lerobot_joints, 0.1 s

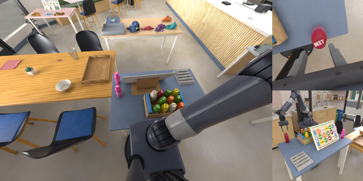R joints 74 34 88 0 57 -72, 185 -429 1030, -1 0 -100, -2 -100 0, 52. Torso joints 590. Base. Head -6 57. Camera 9 144 1602, 54 -6 -84, -11 -99 0
{"j1.pos": 73.6, "j2.pos": 34.5, "j3.pos": 88.4, "j4.pos": -0.4, "j5.pos": 57.4, "j6.pos": -72.0, "grip.pos": 47, "t1.pos": 589.8, "forward.pos": 0.0, "left.pos": 0.0, "turn_left.pos": 0.0, "pan.pos": -6.2, "tilt.pos": 57.2}

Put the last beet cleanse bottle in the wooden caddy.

{"j1.pos": 74.1, "j2.pos": 35.5, "j3.pos": 87.0, "j4.pos": -0.6, "j5.pos": 57.5, "j6.pos": -72.4, "grip.pos": 47, "t1.pos": 589.9, "forward.pos": 0.0, "left.pos": -0.1, "turn_left.pos": 0.0, "pan.pos": -6.2, "tilt.pos": 57.2}
